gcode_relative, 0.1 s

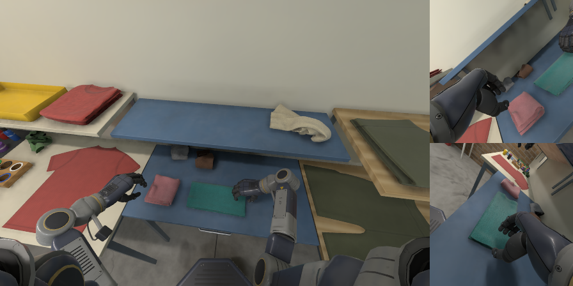R 407 -131 845, 1 11 -99, 18 98 11, 43, tips 15 18 124, 21 76 125, 4 76 125, -13 76 122, -27 78 109. L 378 278 1009, 38 -21 -90, -80 42 -43, 21, tips 15 -29 124, 21 -64 125, 4 -65 125, -13 -65 122, -28 -67 110. Base. Head 0 48. Camera 111 0 1567, 67 0 -74, 0 -100 0

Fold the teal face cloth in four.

T1 G91 G1 X-0.3 Y1.3 Z-0.8 A0.0 B0.0 C0.0 S42.9
T2 G91 G1 X-0.6 Y0.7 Z1.0 A0.4 B-0.1 C-0.4 S20.9
